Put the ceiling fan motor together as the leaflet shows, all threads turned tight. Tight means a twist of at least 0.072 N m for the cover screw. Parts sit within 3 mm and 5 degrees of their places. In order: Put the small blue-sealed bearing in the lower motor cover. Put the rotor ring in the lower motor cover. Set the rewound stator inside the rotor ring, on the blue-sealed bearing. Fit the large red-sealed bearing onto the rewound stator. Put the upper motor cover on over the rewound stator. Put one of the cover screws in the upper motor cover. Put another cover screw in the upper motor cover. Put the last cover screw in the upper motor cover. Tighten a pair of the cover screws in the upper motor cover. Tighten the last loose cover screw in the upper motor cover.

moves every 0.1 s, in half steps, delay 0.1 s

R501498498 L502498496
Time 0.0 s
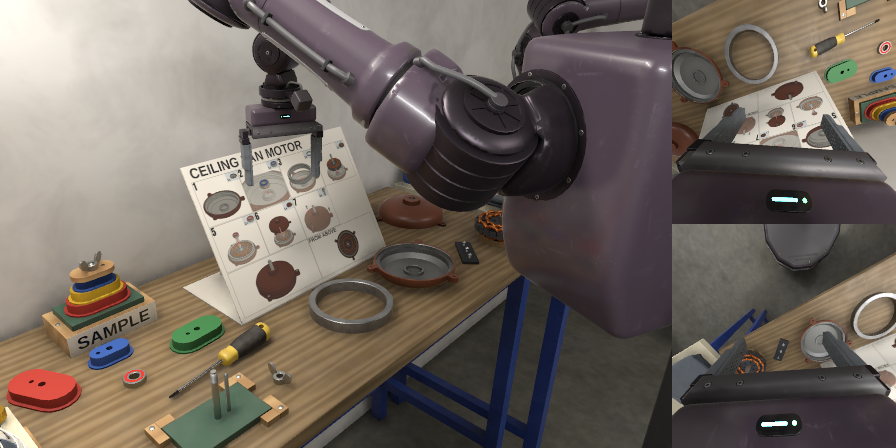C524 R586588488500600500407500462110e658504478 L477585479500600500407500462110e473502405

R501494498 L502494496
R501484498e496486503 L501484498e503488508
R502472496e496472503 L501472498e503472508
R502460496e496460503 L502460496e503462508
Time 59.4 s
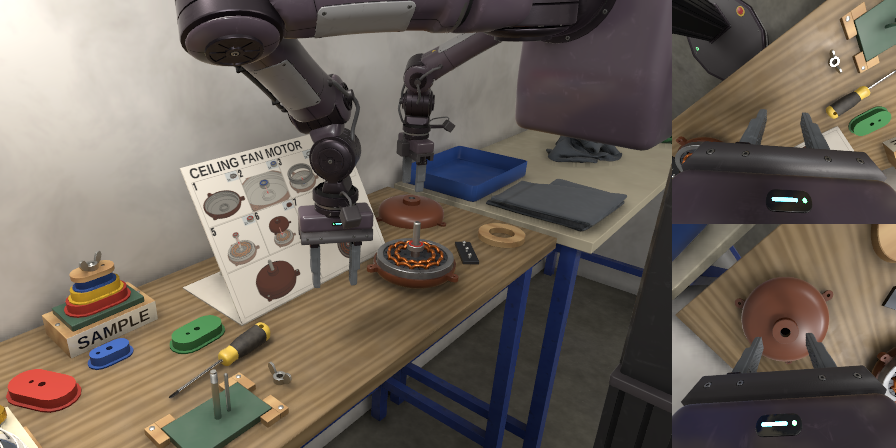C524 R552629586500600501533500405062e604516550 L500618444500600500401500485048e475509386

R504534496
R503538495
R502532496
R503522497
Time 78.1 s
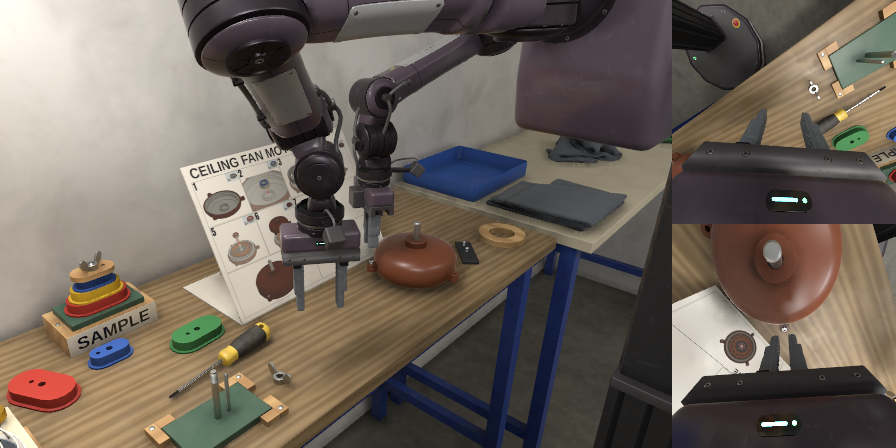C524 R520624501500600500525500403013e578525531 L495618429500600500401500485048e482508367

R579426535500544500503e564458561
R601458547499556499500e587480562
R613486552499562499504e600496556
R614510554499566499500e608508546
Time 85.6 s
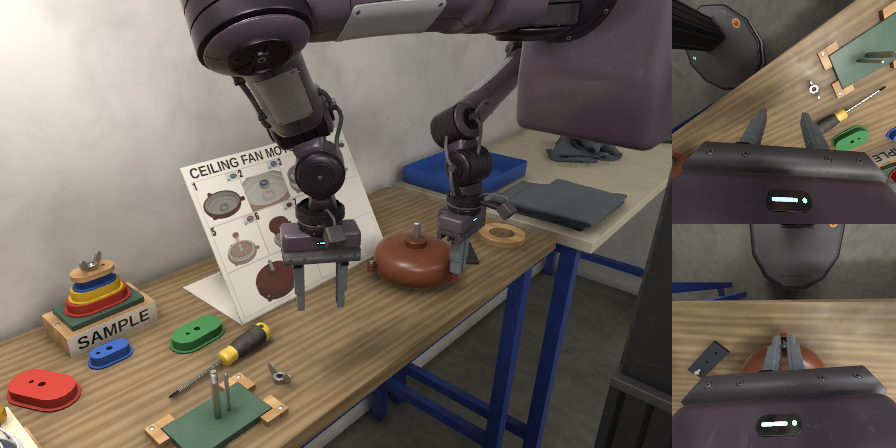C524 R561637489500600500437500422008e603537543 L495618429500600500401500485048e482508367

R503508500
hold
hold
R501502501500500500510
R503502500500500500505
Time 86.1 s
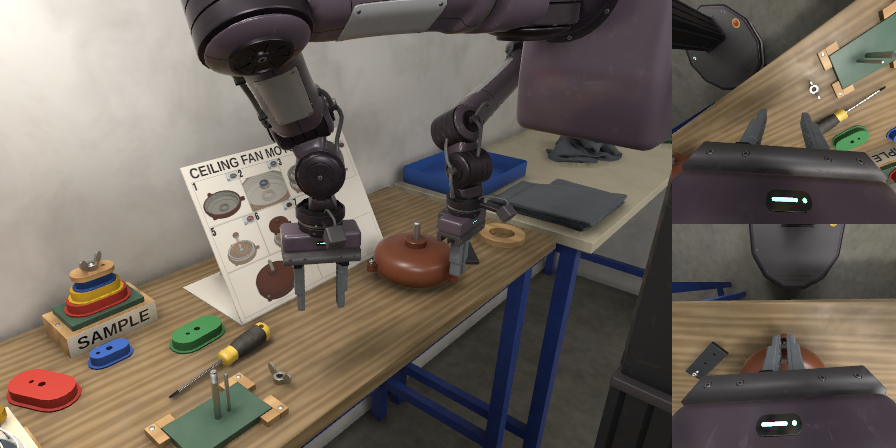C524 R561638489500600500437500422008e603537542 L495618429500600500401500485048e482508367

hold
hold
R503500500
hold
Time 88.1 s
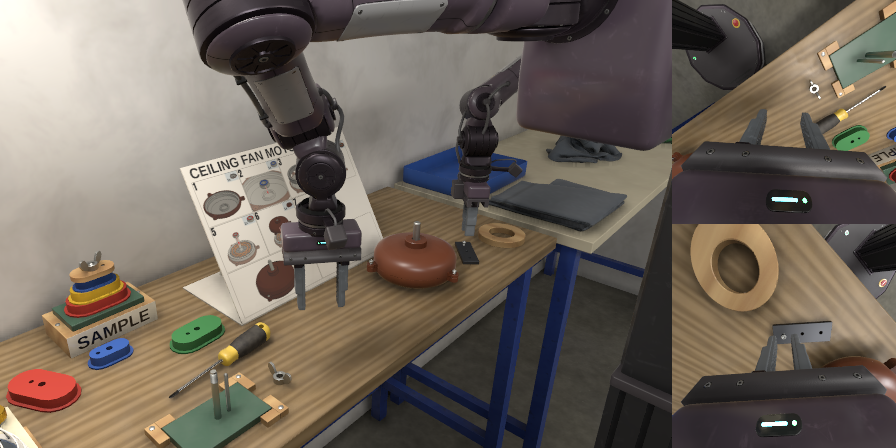C524 R578640538500600499500499400021e633521553 L495618429500600500401500485048e482509367

hold
hold
hold
hold
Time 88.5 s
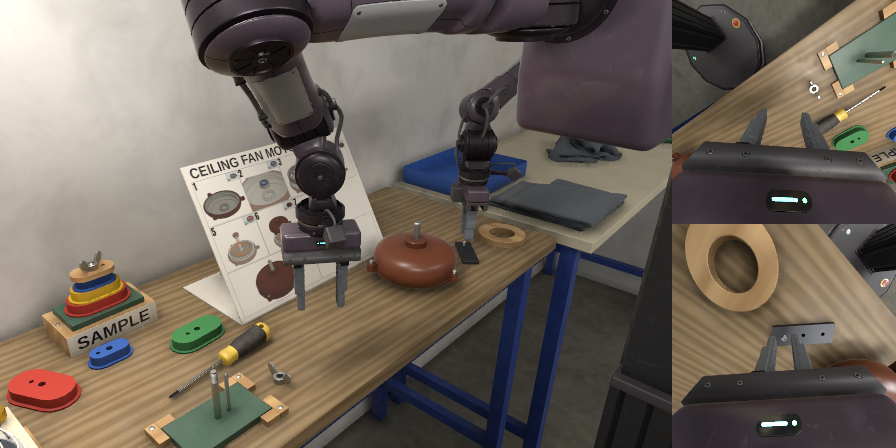C524 R578640538500600500500500400021e633521553 L495618429500600500401500485048e482509367

hold
hold
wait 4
R501510499
R503520500
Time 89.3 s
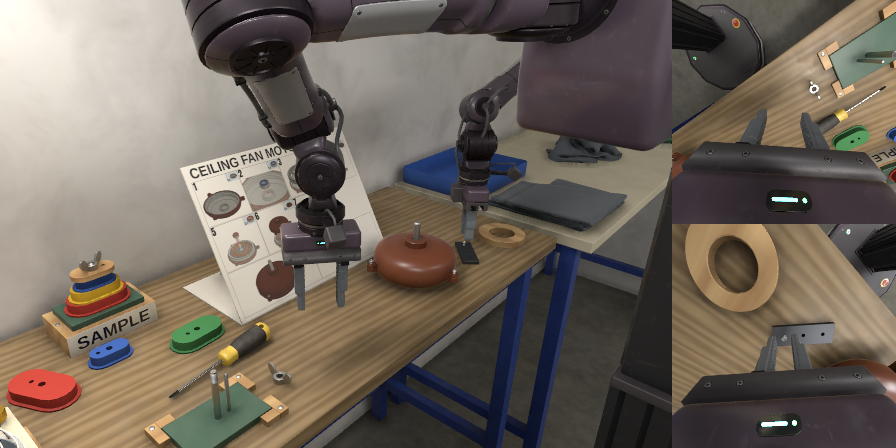C524 R578640538500600500500500400021e632522553 L495618429500600500401500485048e482509367

R503520500
R501514499
R503508497
R501502499
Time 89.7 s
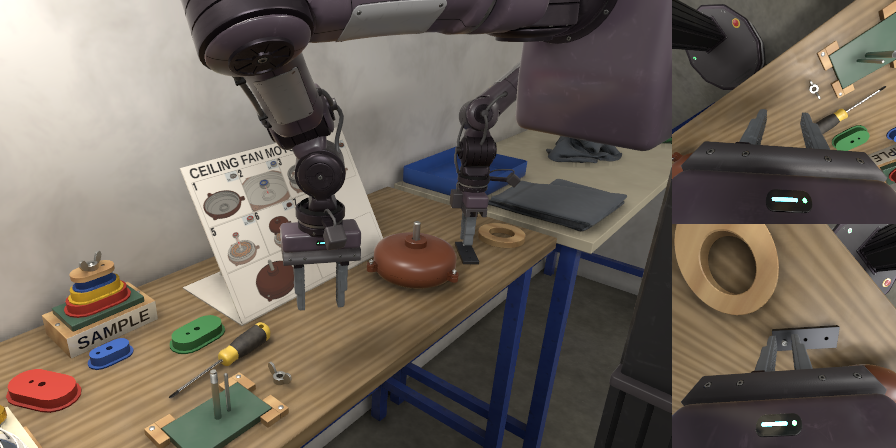C524 R578645537500600499500499400021e631524552 L495618429500600500401500485048e482509367

hold
R500498500501500499479
hold
hold
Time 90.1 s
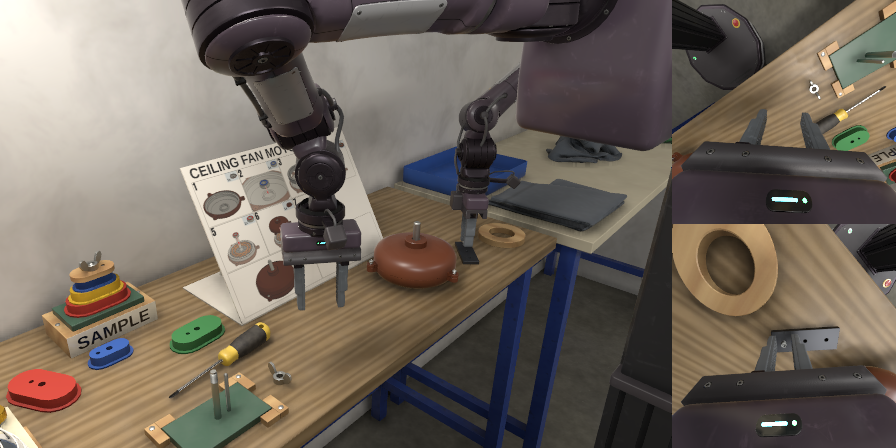C524 R578645538500600500500500400021e631524552 L495618429500600500401500485048e482509367

hold
hold
hold
hold
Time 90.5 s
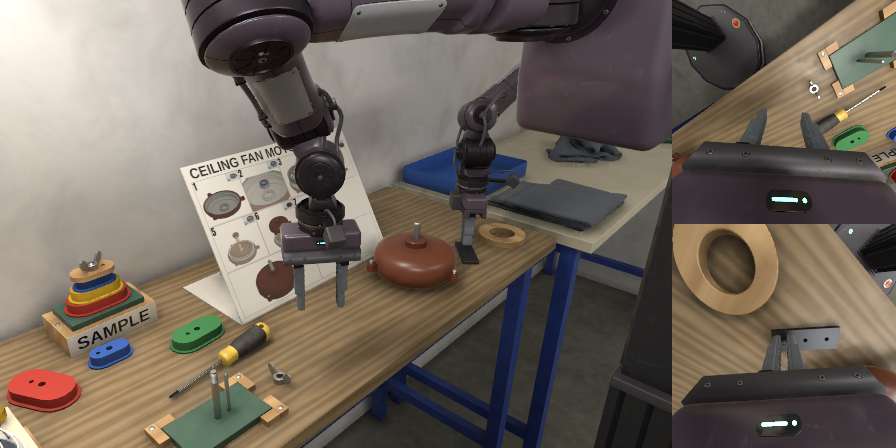C524 R578645538501600500500500400008e631524552 L495618429500600500401500485048e482509367

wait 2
R501476499
R499452499501494501500
R482436495499472501500
R464432489500448500500e473462508
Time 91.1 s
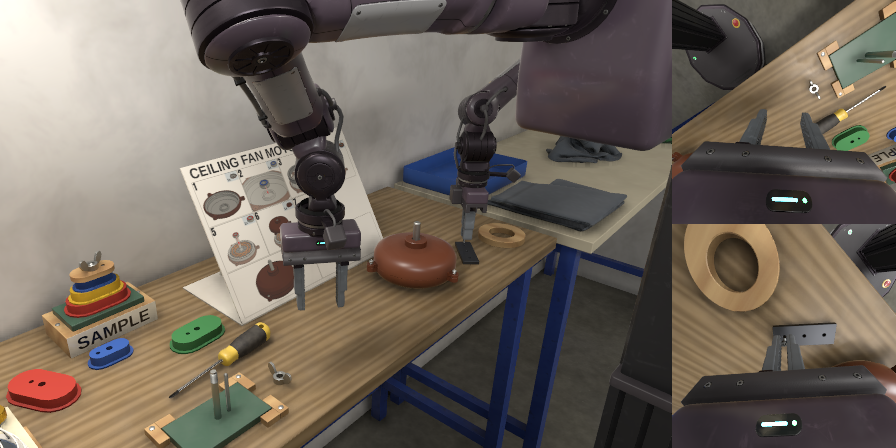C524 R577638538500600500505500400008e633520553 L495618429500600500401500485048e482509367

R446444487500428500500e447464507
R436460485501412499500e432476501
R430468484501406499500e426474498
R430472484500404500500e421474492
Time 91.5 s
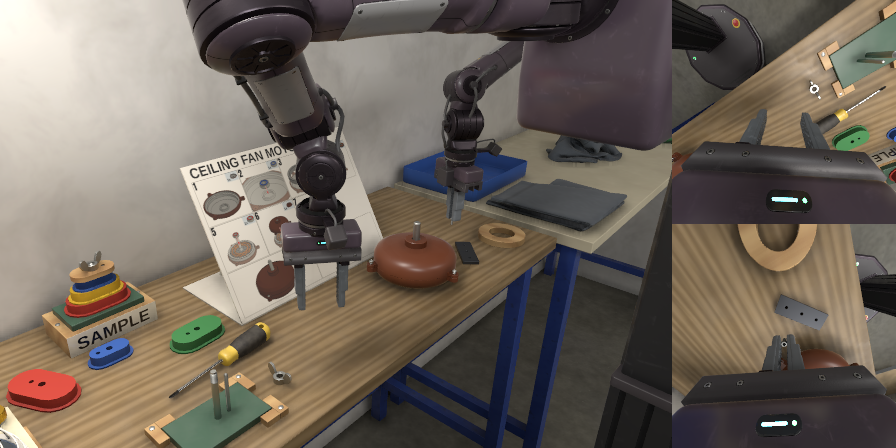C524 R564627535500600500559500419008e620513554 L495618429500600500401500485048e482508367

R434482486500408500500e421480487
R443494487500418500500
R464512492500448500500
R486524496500478500500
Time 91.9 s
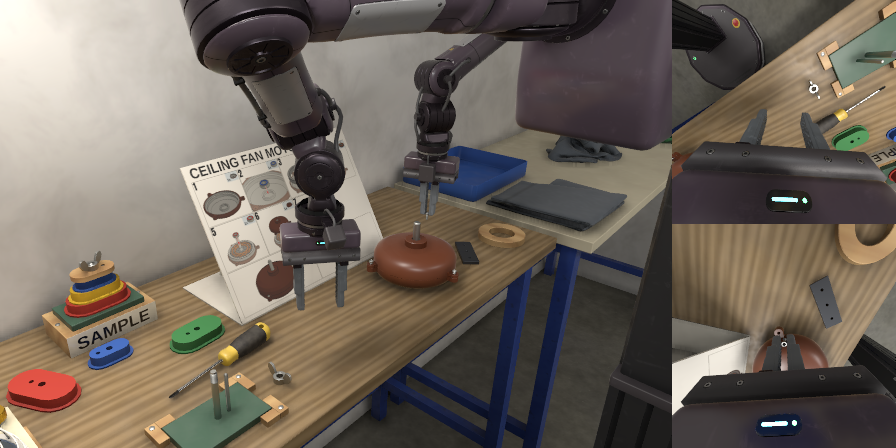C524 R550624532501600500596500471008e606510551 L495618429500600500401500485048e482508367

R499518499500494503500
R504506502
R506500500500500500500
hold
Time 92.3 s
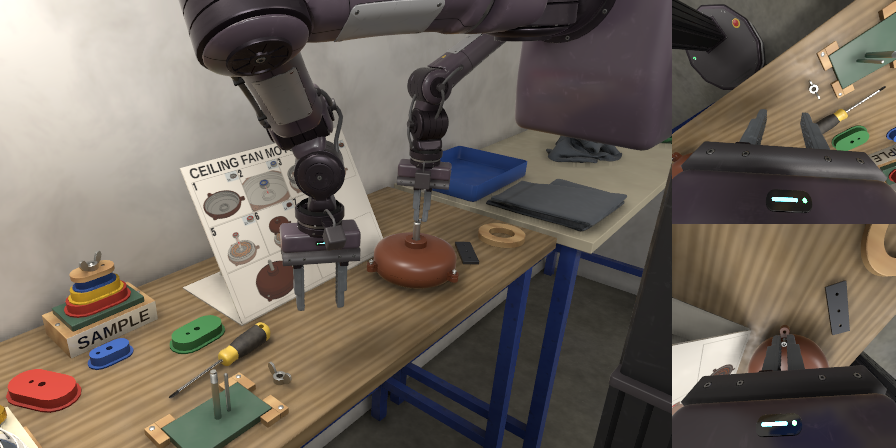C524 R549628532500600500597500476008e605511551 L495618429500600500401500485048e482508367

hold
hold
hold
hold
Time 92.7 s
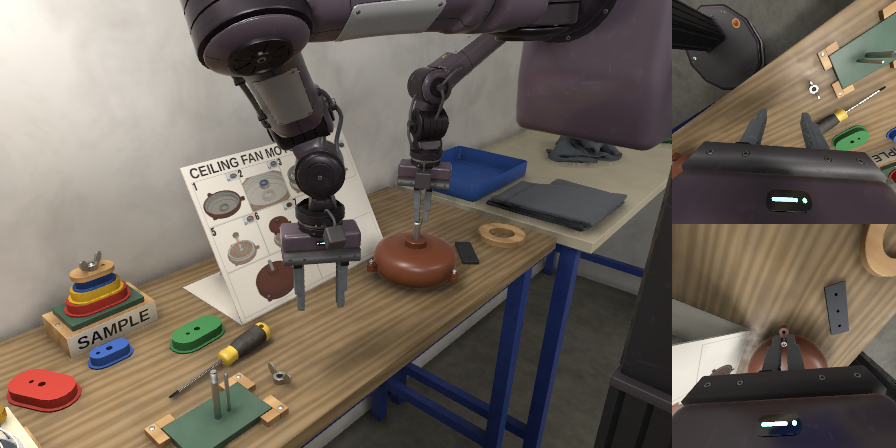C524 R549628532500600500597500476008e605511551 L495618429500600500401500485048e482508367

hold
hold
R501516499
R500530497
R501532499
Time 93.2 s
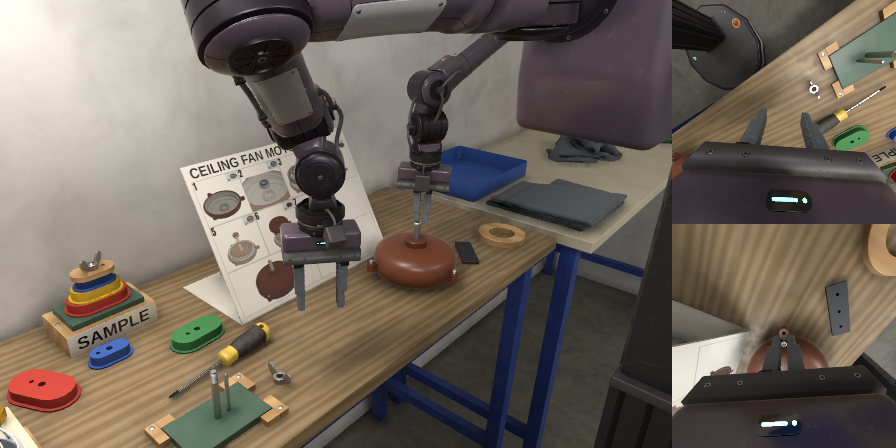C524 R549630532500600500597500476008e604512550 L495618429500600500401500485048e482508367

R503528500
R503522500e502526496
R504516499e506526498
R503514500
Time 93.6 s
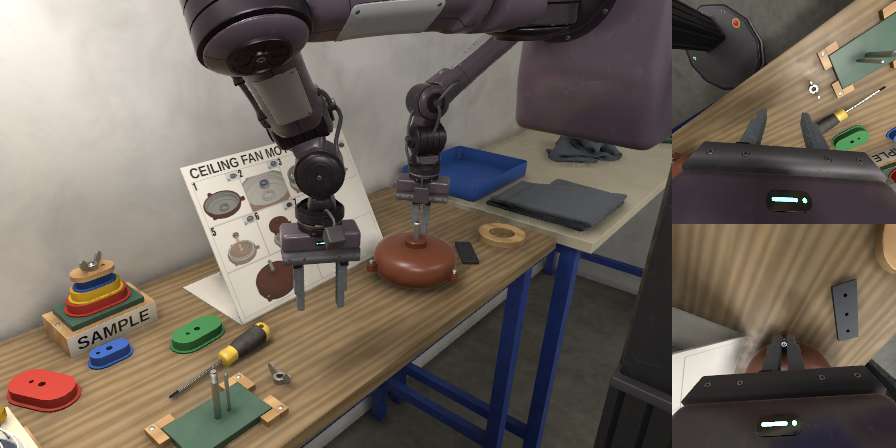C524 R549636532500600500597500476008e603517549 L495618429500600500401500485048e482508367

R503512500
R503506500
hold
hold
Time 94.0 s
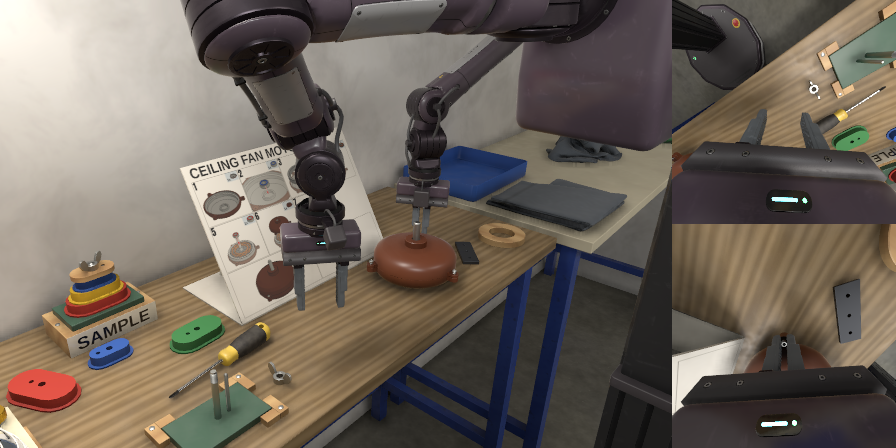C524 R549638531500600500597500476008e604520549 L495618428500600500401500485048e482509367

R503502500500500500510
R503502500500500500505
hold
hold
L503486500
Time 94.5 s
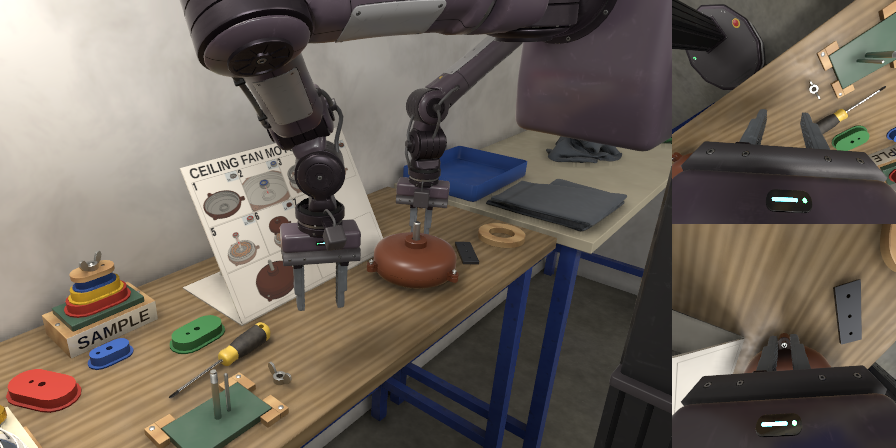C524 R549638532500600500597500476015e603520549 L495618429500600500401500485048e482509367

L504466499
L510446515500506500497
L517436544500518500500
L527454575499530501500e459484587
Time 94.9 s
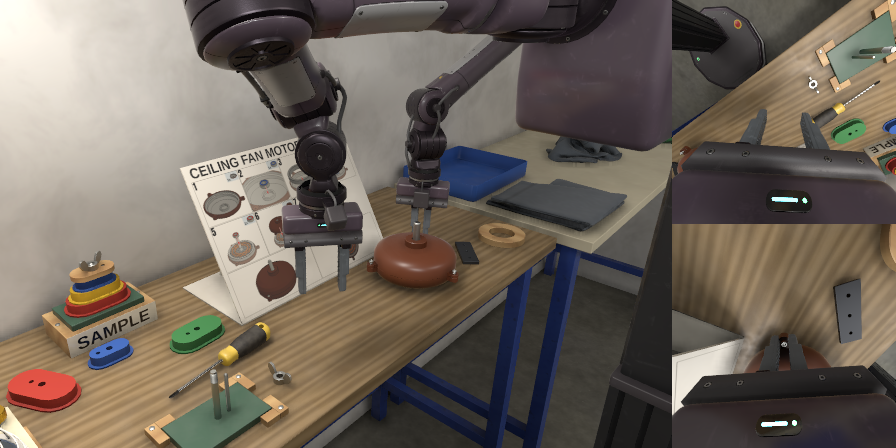C524 R549638531500600500597500476013e603520549 L496608433500600501400500492048e481506368

L535494597499538501500e454488632
L539522607500542500490
L540532609500544500500
L542532607500544500495
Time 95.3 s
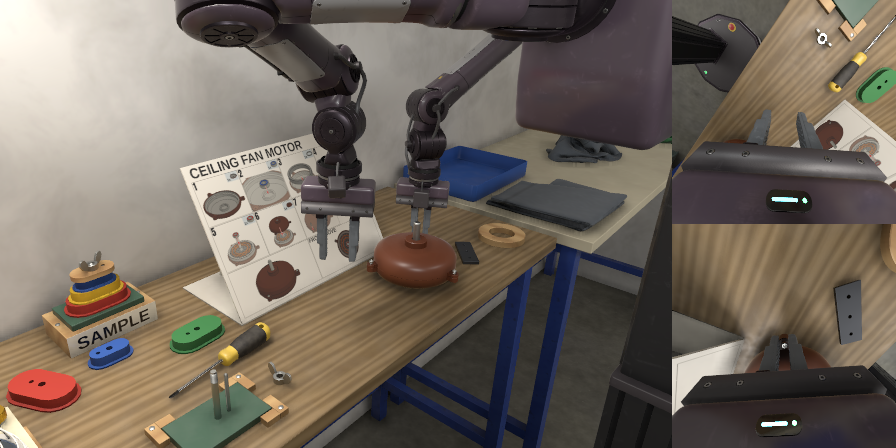C524 R549638532500600500597500476013e603520549 L503610456500600500403500522036e474507397

L542530605500544500500
L542530605500544500495e522518627
L539530607501544499500e534514622
L537532606503544500495
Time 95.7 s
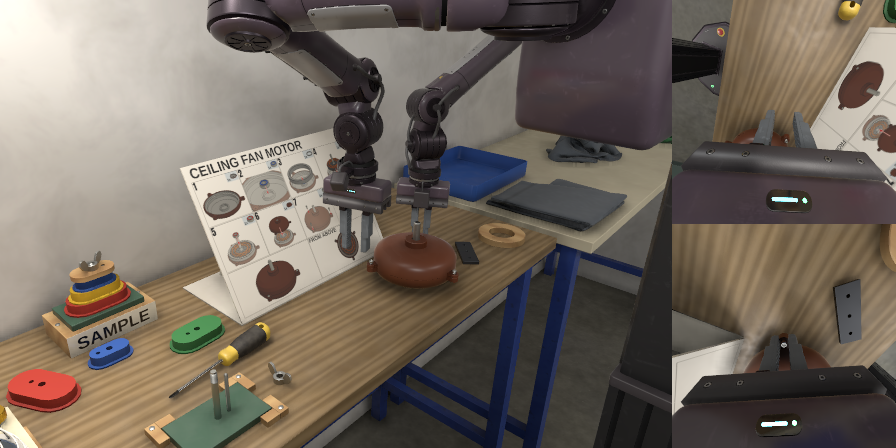C524 R549638531500600500597500476013e604520549 L512618479500600499415501553026e478511425

L538534603501542501500
L533542586501534501500
L521552557501524499500
L511554528501514499500
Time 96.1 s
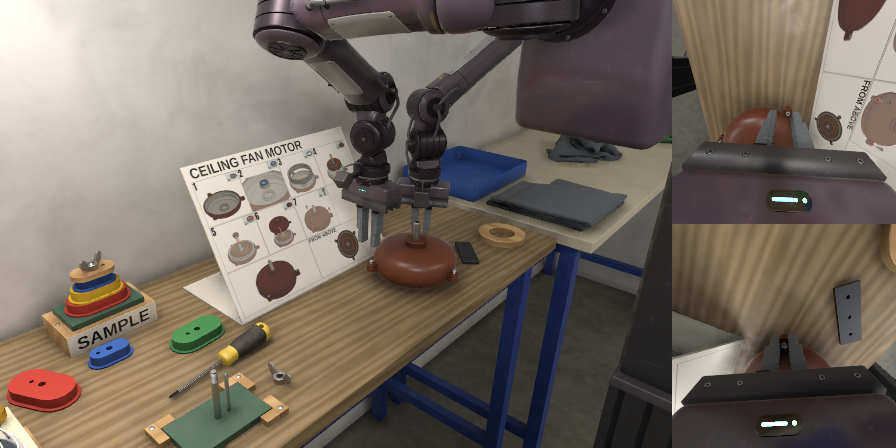C524 R549638532500600500597500476013e604520549 L519627498500600499432501573021e489517444

R500498497 L502544509
L499526499
L499510496501500501500
hold
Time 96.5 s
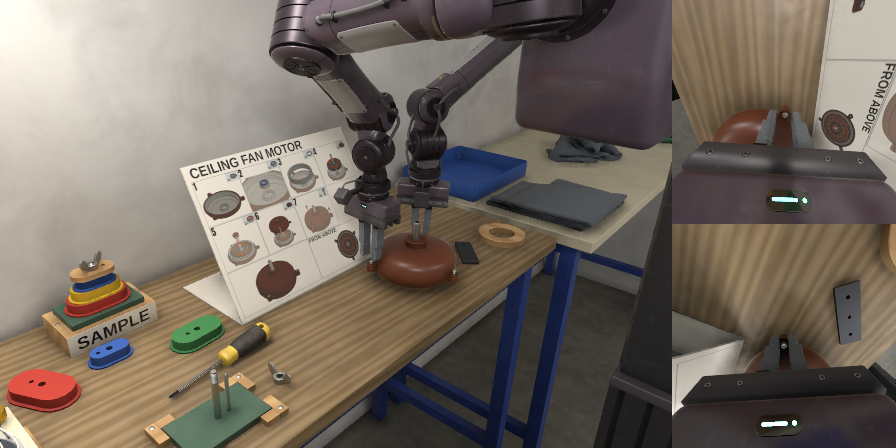C524 R549638532500600500597500476013e604520549 L519634499500600500434500575021e491521446

hold
hold
hold
hold
R500498494 L499498496
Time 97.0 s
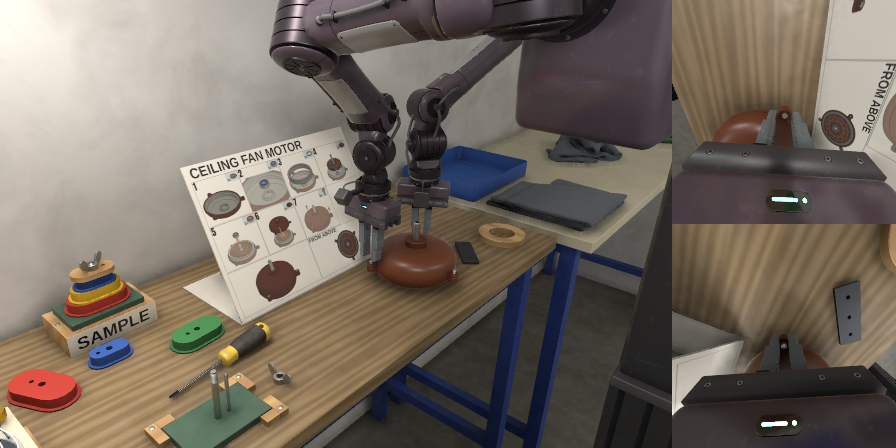C524 R549638532500600500597500476013e604520549 L519634499500600500434500575021e491521446

hold
hold
hold
L500498497
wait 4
R500496500500476500500 L500506497500500500495
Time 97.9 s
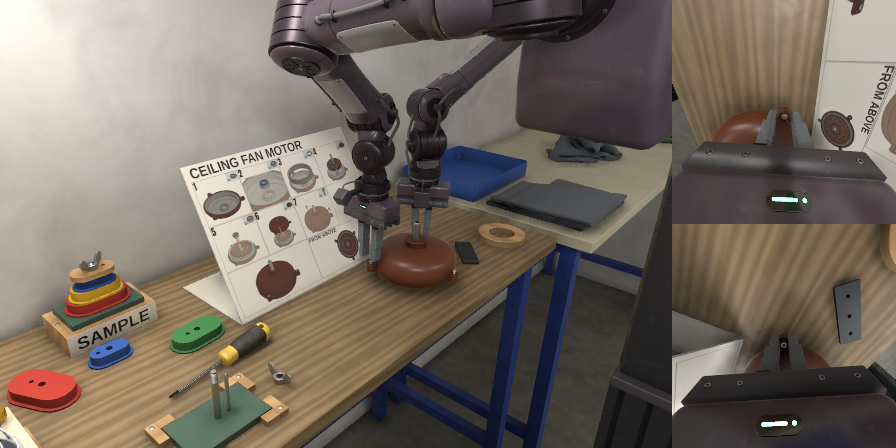C524 R549638532500600500597500476013e603520549 L519634499500600500434500575021e491521445

R499494501500450500500 L500514500
R497496500500442500500e496498498 L500516500
R497496500500446500500 L500512497
R501498499500466500500 L500506497
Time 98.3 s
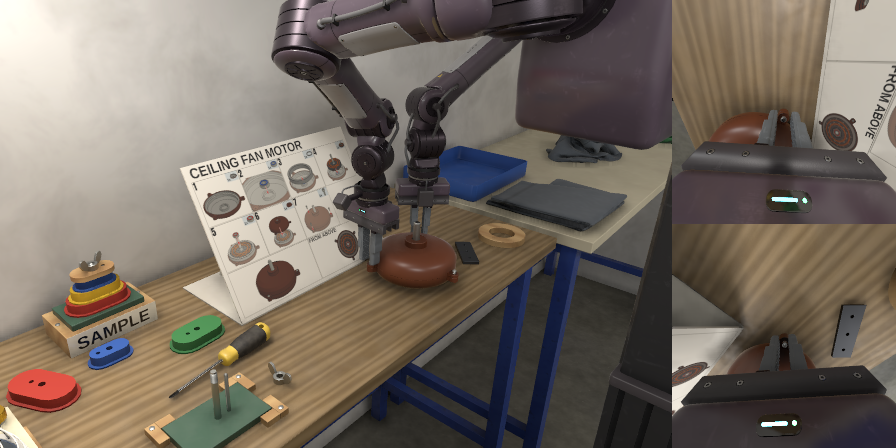C524 R549638532500600500599500515013e603518549 L518637499500600500434500575016e492523446

L500502497
hold
hold
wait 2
R499500499500502500487 L501498499500500500484
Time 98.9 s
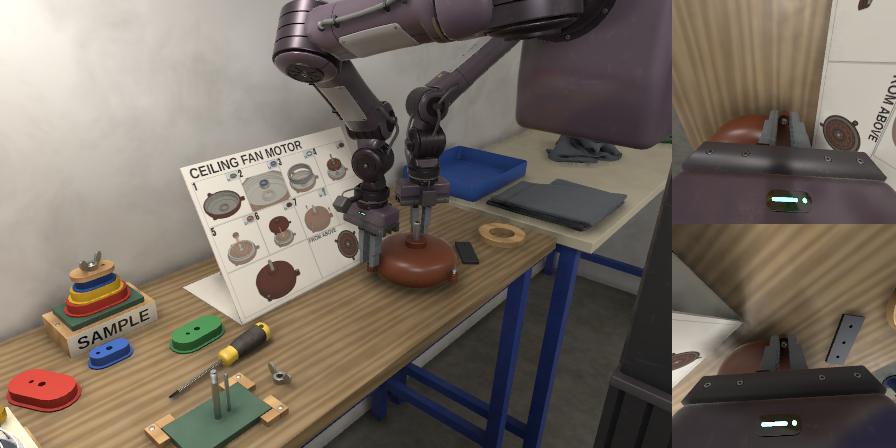C524 R549637532500600500598500520013e602518549 L518638499500600500434500575016e492523446

hold
hold
R503498497501510501500 L499498499500510500500
R503498497501550501500 L500498500501550499500e506480516
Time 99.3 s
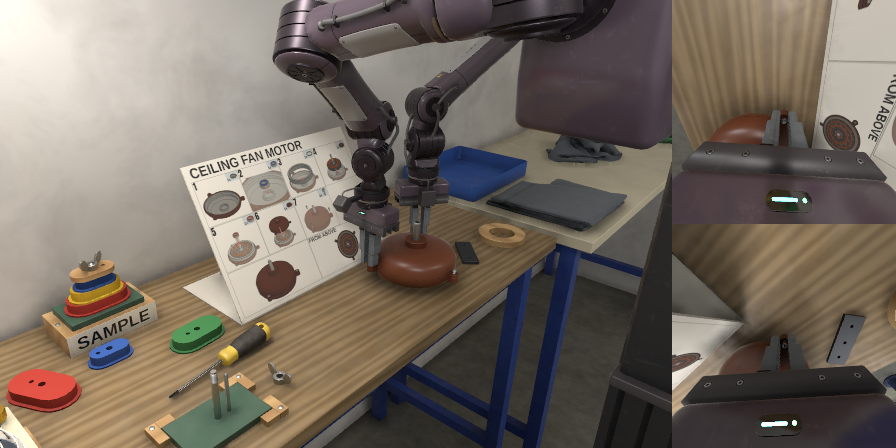C524 R549638532500600500598500518008e603518549 L518638500500600500435500576008e492523446

R506498498500590500500 L499498501500592500500e509478519
R507498496500610500500 L500498503501612501500
R506498495500608500510 L500498503501608501510e508492512
R504498496499568501505 L501498501500566500505
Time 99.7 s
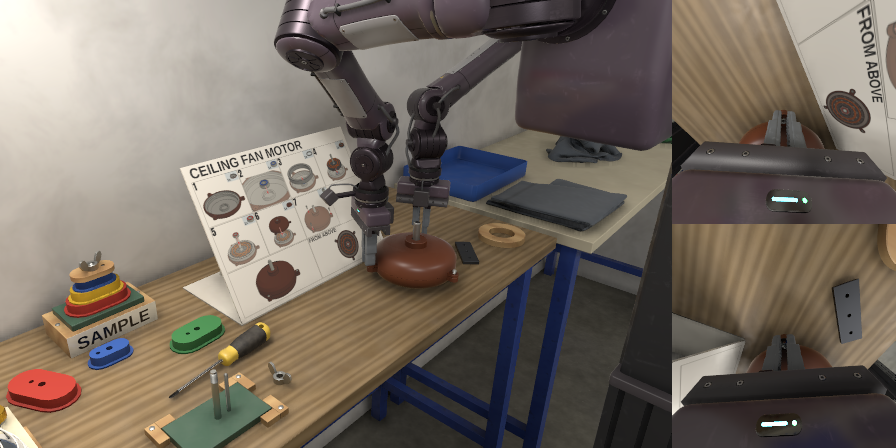C524 R550638532500600501588500453008e608525549 L518638500500600500497500600007e494519449

L501498499500522500500
hold
R499498499500490500500 L499498496500490500500
R497498500501450499500 L500498494500450500500
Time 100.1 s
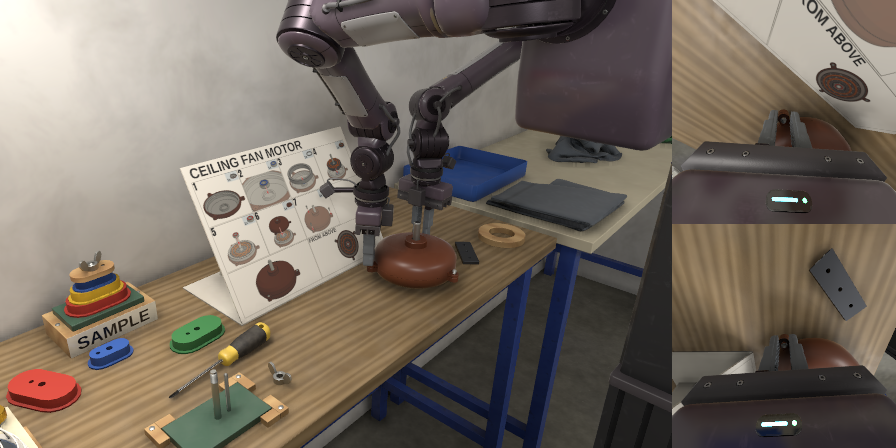C524 R550638532499600500578501438013e609525549 L518637501500600500515500599017e494519450

R496498498501408499500e470476497 L501500492500408500500
R495498497500388500500 L501500492500388500500
R495498497500392500487 L501498492500392500487
R497498497500434500500 L502498493500432500500
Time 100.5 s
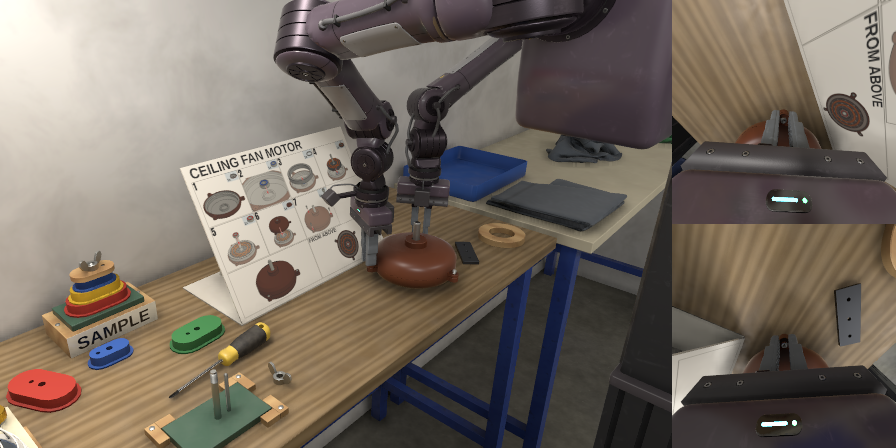C524 R549638532500600500600500500009e604520549 L518637500500600500450501587008e492527444

R500498497500486500500 L500500497500486500500
R503500497500546500500e501510499 L500500500501546501500
R506500498500592500500 L499500501501592501500
R507500496500614500500 L498500504500614500500e512464532
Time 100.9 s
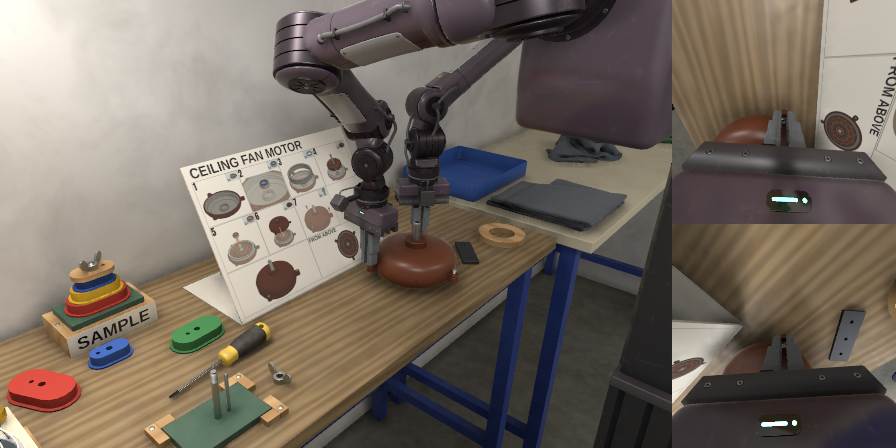C524 R549638532500600500600500495007e605521549 L518637500500600500455500589007e492525445

R506500495500610500510 L500500503500610500510
R504498496500568500505 L500498500500568500505
hold
L500498497
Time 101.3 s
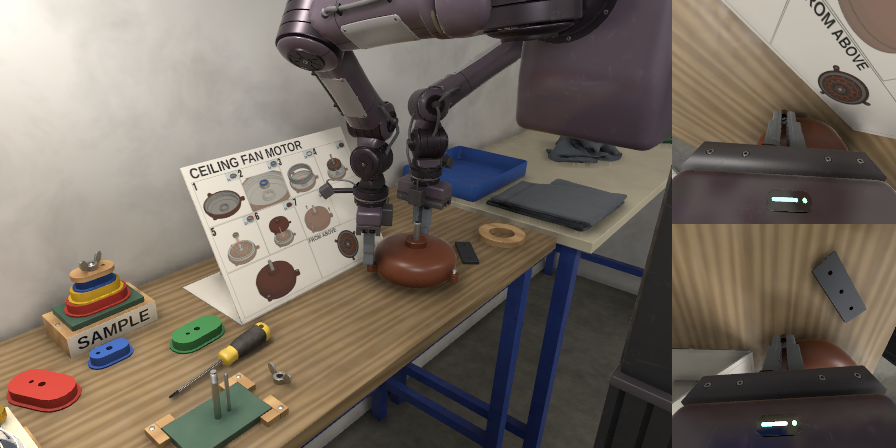C524 R550638532500600500578500437007e609526549 L518637501500600500516500599011e493520449

R500498497500490500500 L500500497501490501500
R499500499500450500500e483484499 L502498496501450501500
R496498501500408500500 L502498493500408500500
R494498500500388500500 L501500492500388500500
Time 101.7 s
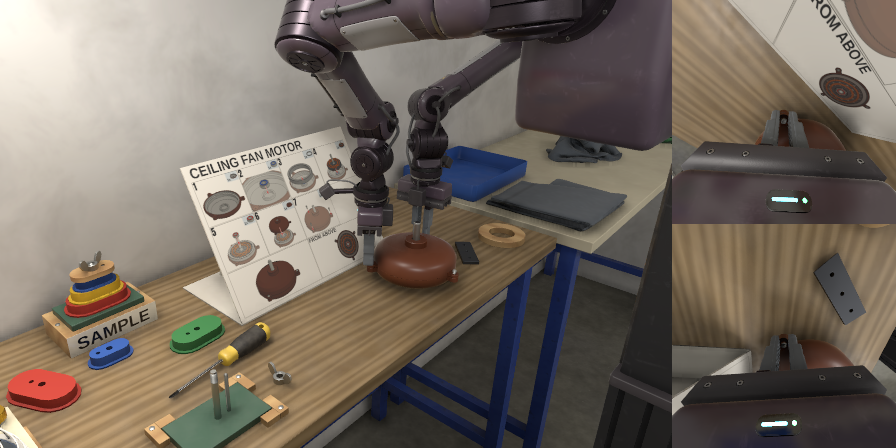C524 R550638532500600500591500459012e606523549 L518637500500600500490500600012e492523446

R495498497500392500488e469472495 L501500492500392500488e496532480
R497498497501434501500 L502498493501434499500
R500498497501486501500 L500498497500486500500
R503498497500546500500 L499500499500546500500
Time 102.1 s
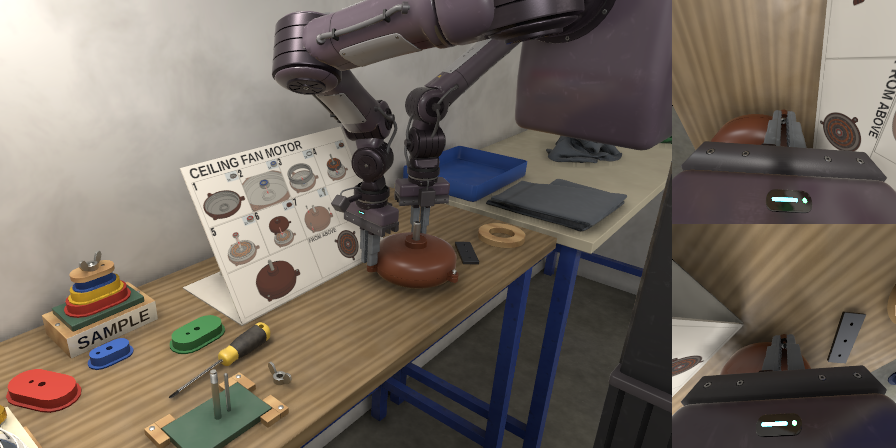C524 R549638532500600500598500518008e603519549 L518637500500600500435500576007e491527443

R506498498500592500500 L499500501500592500500
R507498496500612500500e521530500 L500500503500614500500e514464531
R506498495500608500510e517526498 L500498503501610501510
R504498496499568501505 L500498500501566501505
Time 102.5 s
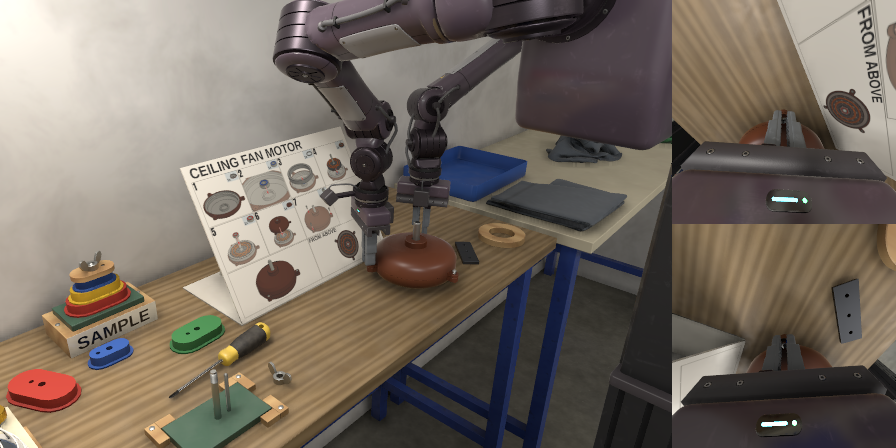C524 R550638532500600500588500453008e608524549 L518637500500600500497500600007e493520448

L500498497500522500500
R500498497 L500498497
R499498496501490499500 L500498497500490500500
R497498497501450499500 L500500494500450500500
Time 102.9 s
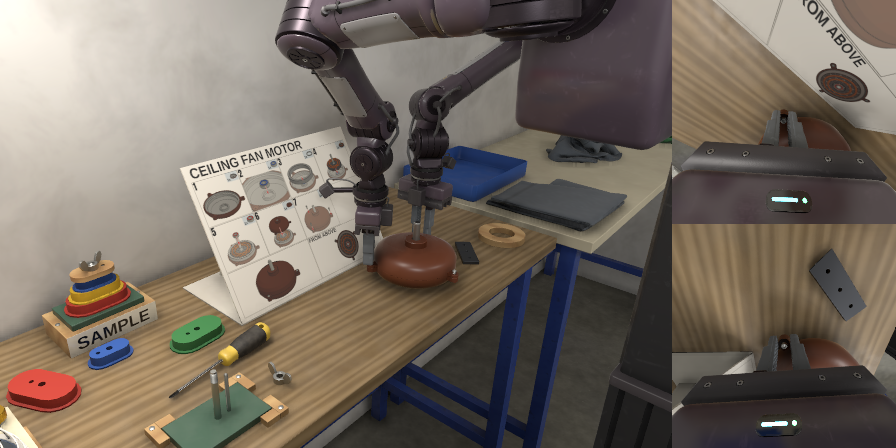C524 R550638532500600500578500437017e609525549 L518637501500600500515500599012e493520449

R496498501500408500500 L499500493500408500500
R494498500500388500500e472470498 L502500490500388500500
R495498497500392500487 L503498492500392500488
R497498497500432500500 L503498495500432500500
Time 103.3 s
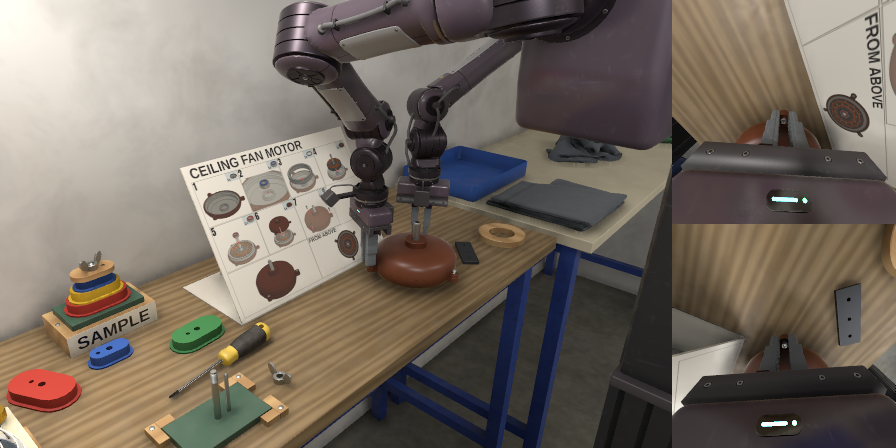C524 R549638532500600500600500500009e604520549 L518638500500600500450500587008e491527443

hold
hold
hold
R503500497500550500500 L500500500500550500500e506480519
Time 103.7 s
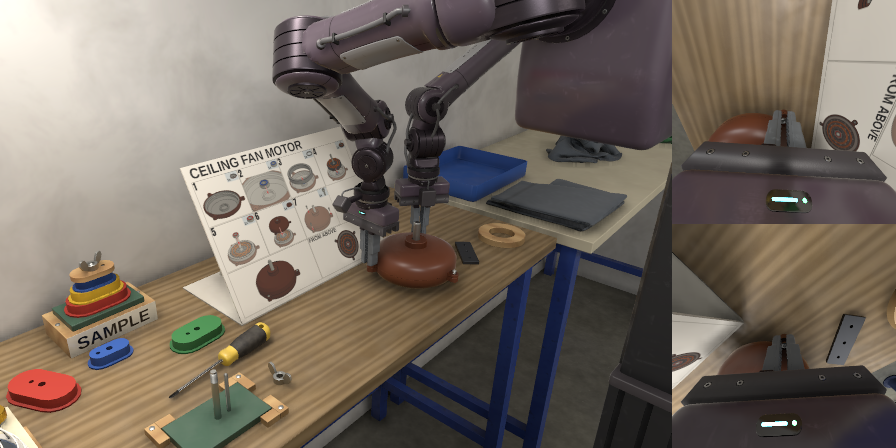C524 R549638532500600500598500519007e603519549 L518637500500600500434500575007e491528443

R506500498500598500500e520524501 L499500501500598500500
R507500496500614500500 L500498503501614501500
R506500495500608500510 L500498503501608501510
R504498496500568500505 L501498501500568500505
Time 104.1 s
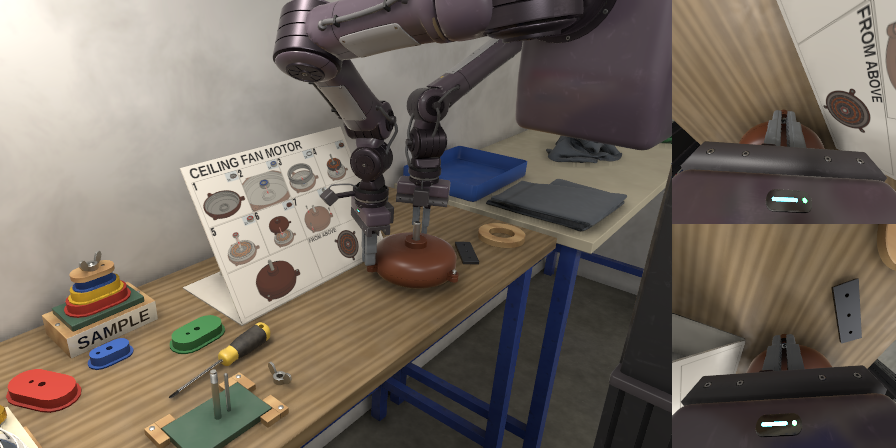C524 R550638532500600500589500454007e608525549 L518637500500600500496500600007e493521448

hold
hold
R499500499500490500500 L500500497500490500500
R499498499500450500500e483484499 L499500496500450500500e499514496
